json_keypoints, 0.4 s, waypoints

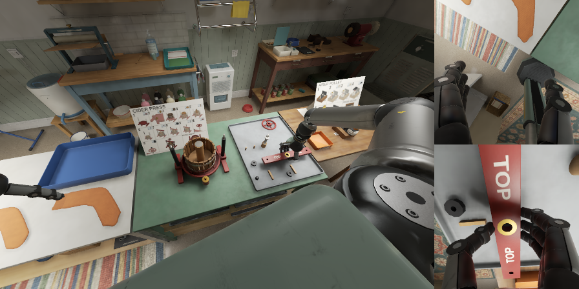R 406 -617 862, 1 0 -100, 99 -16 1, 38, tips 0 -28 144, 23 28 146, 0 28 146, -23 28 146. L 406 387 1218, -6 20 -98, 24 -95 -21, 126, tips 0 76 145, 23 -74 147, 0 -74 147, -23 -74 147. Base. Head -24 52. Camera 137 -17 1594, 55 -26 -79, -41 -91 1
{"right": {"points": [405.6, -616.9, 981.9, 377.6, -612.7, 861.7, 435.0, -622.0, 862.1], "thumb": [0.0, -27.5, 143.7], "index": [23.0, 28.3, 146.2], "middle": [0.0, 28.3, 146.2], "ring": [-23.0, 28.3, 146.4]}, "left": {"points": [412.7, 363.3, 1335.3, 422.8, 317.5, 1202.9, 388.3, 456.3, 1232.9], "thumb": [0.0, 75.7, 144.9], "index": [23.0, -74.1, 146.5], "middle": [0.0, -74.1, 146.5], "ring": [-23.0, -74.1, 146.5]}, "base": [0.0, 0.0, 0.000], "head": [-0.418, 0.907]}

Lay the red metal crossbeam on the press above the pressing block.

{"right": {"points": [418.8, -576.3, 1050.7, 397.6, -580.5, 930.7, 441.0, -572.7, 930.8], "thumb": [0.0, -3.4, 135.2], "index": [23.0, 14.4, 142.7], "middle": [0.0, 14.5, 142.8], "ring": [-23.0, 13.4, 142.7]}, "left": {"points": [413.2, 362.9, 1335.2, 423.3, 317.3, 1202.7, 388.7, 456.0, 1232.9]}, "base": [0.0, -0.1, 0.000]}
